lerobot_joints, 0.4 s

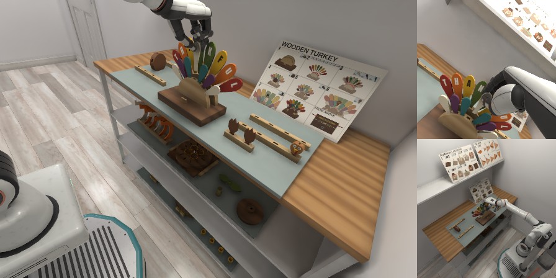R joints -4 -11 105 10 30 -29, 663 98 1106, 41 8 -91, 88 21 42, 0, tips 25 75 170, 31 95 179, 5 95 178, -14 57 94, -31 56 85. Torso joints 335. Base. Camera 254 -458 1297, 54 54 -65, 77 -62 12
{"j1.pos": -4.1, "j2.pos": -10.7, "j3.pos": 104.8, "j4.pos": 10.2, "j5.pos": 29.6, "j6.pos": -28.7, "grip.pos": 0, "thumb_x.pos": 24.6, "thumb_y.pos": 74.7, "thumb_z.pos": 169.9, "index_x.pos": 30.6, "index_y.pos": 95.2, "index_z.pos": 178.9, "middle_x.pos": 4.9, "middle_y.pos": 94.6, "middle_z.pos": 177.8, "ring_x.pos": -14.0, "ring_y.pos": 57.2, "ring_z.pos": 94.0, "little_x.pos": -30.6, "little_y.pos": 55.7, "little_z.pos": 85.0, "t1.pos": 334.5, "forward.pos": 0.0, "left.pos": 0.0, "turn_left.pos": 0.0}

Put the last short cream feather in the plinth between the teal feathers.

{"j1.pos": -3.8, "j2.pos": -10.7, "j3.pos": 105.6, "j4.pos": 11.7, "j5.pos": 28.9, "j6.pos": -29.8, "grip.pos": 0, "thumb_x.pos": 25.9, "thumb_y.pos": 85.4, "thumb_z.pos": 164.7, "index_x.pos": 30.0, "index_y.pos": 84.8, "index_z.pos": 176.6, "middle_x.pos": 5.2, "middle_y.pos": 90.1, "middle_z.pos": 176.4, "ring_x.pos": -14.1, "ring_y.pos": 57.3, "ring_z.pos": 94.2, "little_x.pos": -30.4, "little_y.pos": 55.7, "little_z.pos": 85.0, "t1.pos": 334.5, "forward.pos": 0.1, "left.pos": 0.3, "turn_left.pos": 0.0}
